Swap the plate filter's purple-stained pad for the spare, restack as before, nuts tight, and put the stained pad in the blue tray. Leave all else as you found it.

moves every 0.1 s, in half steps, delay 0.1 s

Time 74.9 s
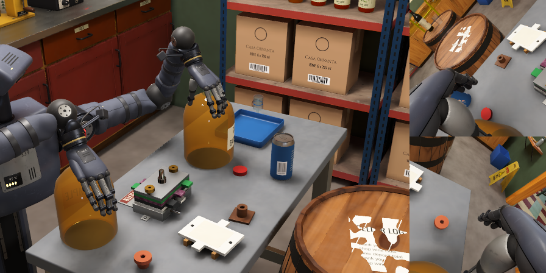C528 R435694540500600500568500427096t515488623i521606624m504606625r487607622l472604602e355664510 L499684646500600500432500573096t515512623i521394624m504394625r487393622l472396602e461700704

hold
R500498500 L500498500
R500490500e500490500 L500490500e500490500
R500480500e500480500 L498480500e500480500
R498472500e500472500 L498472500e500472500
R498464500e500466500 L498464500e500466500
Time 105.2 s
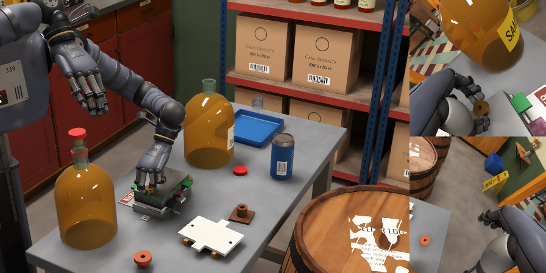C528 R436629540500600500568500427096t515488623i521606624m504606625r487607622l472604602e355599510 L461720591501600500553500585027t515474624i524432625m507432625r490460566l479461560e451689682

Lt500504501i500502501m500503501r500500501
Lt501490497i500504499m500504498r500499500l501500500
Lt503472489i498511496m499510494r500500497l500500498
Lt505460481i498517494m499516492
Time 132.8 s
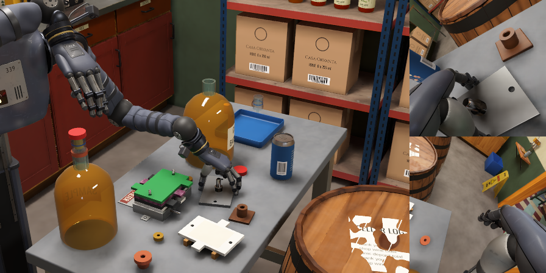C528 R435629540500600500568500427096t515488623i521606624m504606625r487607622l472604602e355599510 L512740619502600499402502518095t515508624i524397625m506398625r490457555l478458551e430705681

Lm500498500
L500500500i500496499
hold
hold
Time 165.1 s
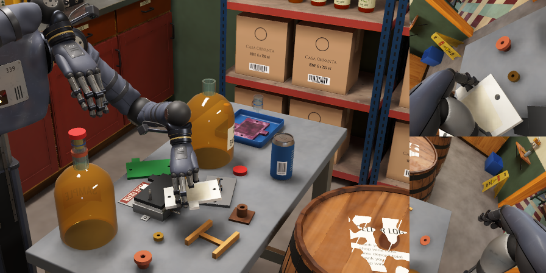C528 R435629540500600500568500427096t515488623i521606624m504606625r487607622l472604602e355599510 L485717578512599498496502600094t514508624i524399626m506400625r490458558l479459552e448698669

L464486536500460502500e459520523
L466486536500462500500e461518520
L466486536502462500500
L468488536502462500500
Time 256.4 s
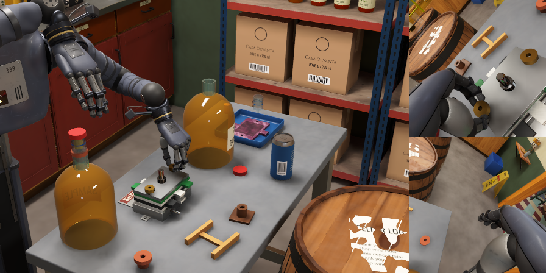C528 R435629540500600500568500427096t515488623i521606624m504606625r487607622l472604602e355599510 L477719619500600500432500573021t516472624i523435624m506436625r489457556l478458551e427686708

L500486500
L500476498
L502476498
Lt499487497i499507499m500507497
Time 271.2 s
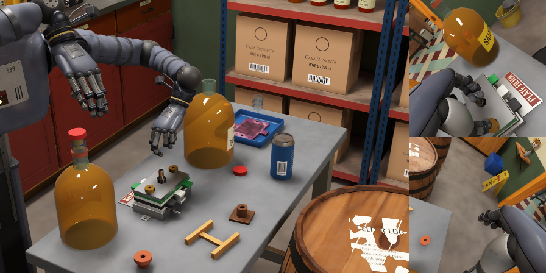C528 R436629540500600500568500427096t515488623i521606624m504606625r487607622l472604602e355599510 L469702619501600500559500581036t515479624i524427626m506428625r490460566l479461559e452662707

L440460502500466502500
L454488501500468502500
L470508502500474502500
L486508501
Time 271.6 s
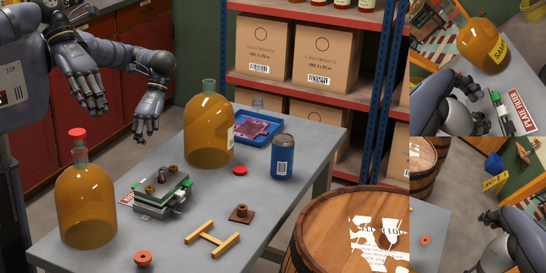C528 R435629540500600500568500427096t515488623i521606624m504606625r487607622l472604602e355599510 L456694620501600500537500593036t515479624i524427626m506428625r490460566l479461560e442669711

hold
L500500500500500500500
hold
hold
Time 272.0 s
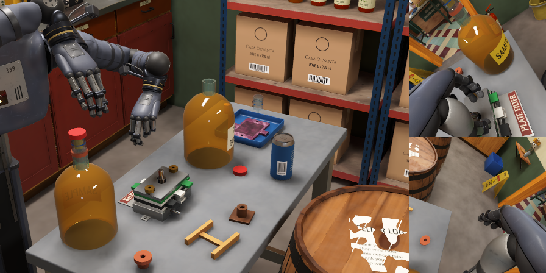C528 R435629540500600500568500427096t515488623i521606624m504606625r487607622l472604602e355599510 L454695620500600500532500595036t515479624i524427626m506428625r490460566l479461560e439671712

hold
hold
hold
hold
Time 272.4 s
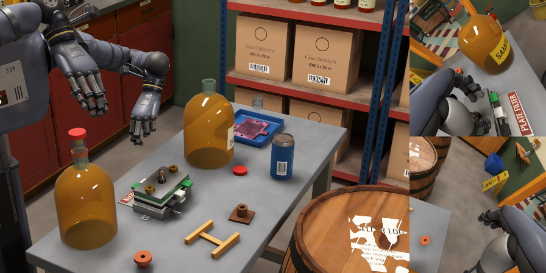C528 R435629540500600500568500427096t515488623i521606624m504606625r487607622l472604602e355599510 L454695620500600500532500595036t515479624i524427626m506428625r490460566l479461560e439671712

hold
hold
hold
hold
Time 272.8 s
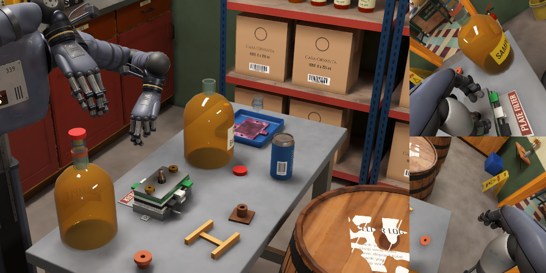C528 R435629540500600500568500427096t515488623i521606624m504606625r487607622l472604602e355599510 L454695620500600500532500595036t515479624i524427626m506428625r490460566l479461560e439671712

done
